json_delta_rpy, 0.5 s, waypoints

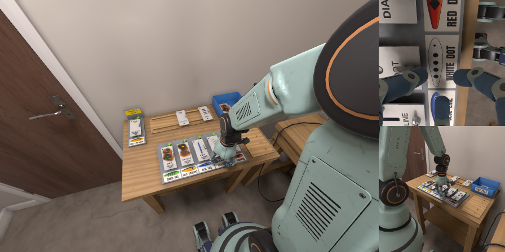R 291 -29 37, 0 0 -100, -86 50 -1, 32, tips 0 -26 148, 20 11 146, -20 12 147. Base. Head -16 50. Camera 48 187 621, 62 -18 -77, -28 -96 0

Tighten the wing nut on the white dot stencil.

{"arm": {"position": {"x": 27.2, "y": 8.0, "z": -1.1}, "rotation": {"roll": 0.1, "pitch": 0.0, "yaw": 0.3}, "grip": 0.20, "thumb": {"thumb_x": 0.0, "thumb_y": 6.2, "thumb_z": -1.7}, "index": {"index_x": 0.2, "index_y": 0.2, "index_z": 0.1}, "middle": {"middle_x": -0.3, "middle_y": 0.2, "middle_z": 0.1}}, "base": {"forward": 0.0, "left": 0.3, "turn_left": 0.0}, "head": {"pan": -0.1, "tilt": -0.1}}
